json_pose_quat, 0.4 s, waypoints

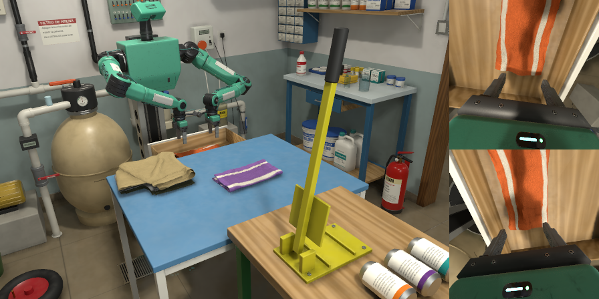R 397 19 812, 0 -1 -100, 100 -2 0, 81. L 405 222 801, 1 2 -100, -100 3 -1, 78. Base. Camera 2196 -672 1586, -80 43 -41, 49 87 -5
{"right": {"position": [0.397, 0.019, 0.812], "rotation": [0.003, 0.715, 0.699, -0.002], "gripper": 0.081}, "left": {"position": [0.405, 0.222, 0.801], "rotation": [0.009, -0.697, 0.717, 0.003], "gripper": 0.078}, "base": [0.000, 0.000, 0.000]}

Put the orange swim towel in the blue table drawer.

{"right": {"position": [0.406, 0.018, 0.808], "rotation": [0.000, 0.716, 0.698, -0.003], "gripper": 0.078}, "left": {"position": [0.415, 0.220, 0.797], "rotation": [0.005, -0.697, 0.717, 0.004], "gripper": 0.072}, "base": [-0.001, 0.000, 0.000]}
